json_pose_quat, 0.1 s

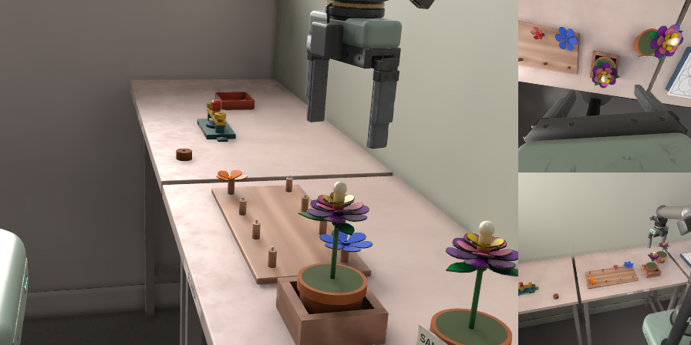R 510 -15 1112, -1 -1 -100, 26 -97 0, 110. Camera 224 -749 1312, 23 92 -32, 97 -23 4
{"arm": {"position": [0.510, -0.015, 1.112], "rotation": [0.003, 0.991, 0.132, -0.003], "gripper": 0.110}}

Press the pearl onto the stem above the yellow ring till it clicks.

{"done": true}
